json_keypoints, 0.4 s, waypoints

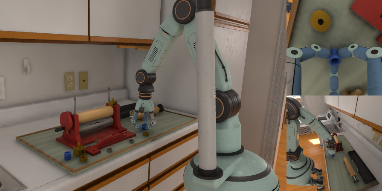R 347 -3 24, -1 0 -100, 100 1 -1, 18, tips 0 -16 132, 15 8 132, -15 8 132. Base. Camera -379 868 426, 63 -75 -21, -76 -65 4
{"arm": {"points": [348.0, -4.0, 144.1, 328.1, -3.7, 24.2, 366.2, -3.2, 24.0], "thumb": [0.0, -16.5, 131.7], "index": [15.4, 8.0, 132.2], "middle": [-15.3, 8.2, 132.1]}, "base": [0.0, 0.0, 0.000]}

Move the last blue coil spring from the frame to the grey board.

{"arm": {"points": [348.1, -3.8, 141.4, 335.6, -3.5, 21.4, 359.1, -3.2, 21.3], "thumb": [0.0, -14.6, 130.7], "index": [11.4, 5.9, 130.1], "middle": [-11.4, 6.1, 130.0]}}
